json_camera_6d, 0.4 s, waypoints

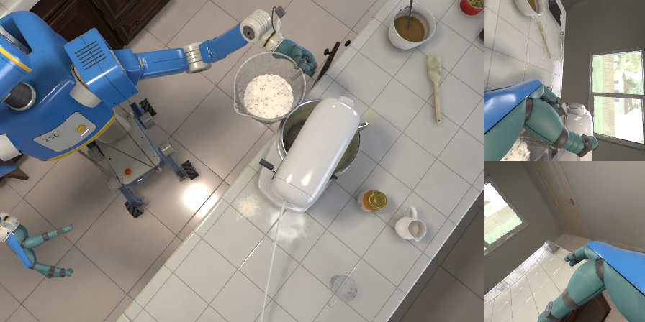R -455 234 878, 92 3 40, -5 100 5, 96, tips 15 -12 123, 21 106 124, 4 106 125. L 198 -233 927, 35 81 -46, -78 -2 -63, 24, tips 34 3 122, 16 -35 63, 3 -37 65. Base. Camera 1229, 0 -16 -99
{"right": {"position": [-0.455, 0.234, 0.878], "rotation": [0.394, 0.064, -0.917, -0.048, 0.998, 0.049], "gripper": 0.096, "thumb": [0.015, -0.012, 0.123], "index": [0.021, 0.106, 0.124], "middle": [0.004, 0.106, 0.125]}, "left": {"position": [0.198, -0.233, 0.927], "rotation": [0.522, -0.583, -0.623, -0.776, -0.021, -0.630], "gripper": 0.024, "thumb": [0.034, 0.003, 0.122], "index": [0.016, -0.035, 0.063], "middle": [0.003, -0.037, 0.065]}, "base": [0.000, 0.000, 0.000]}

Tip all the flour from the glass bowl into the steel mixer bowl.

{"right": {"position": [-0.457, 0.234, 0.877], "rotation": [0.391, 0.064, -0.918, -0.048, 0.998, 0.049], "gripper": 0.096, "thumb": [0.015, -0.012, 0.123], "index": [0.021, 0.106, 0.124], "middle": [0.004, 0.106, 0.125]}, "left": {"position": [0.255, -0.312, 0.905], "rotation": [0.386, -0.582, -0.716, -0.806, 0.164, -0.569], "gripper": 0.022, "thumb": [0.026, -0.001, 0.124], "index": [0.020, -0.041, 0.062], "middle": [0.003, -0.035, 0.060]}, "base": [0.000, 0.000, 0.000]}
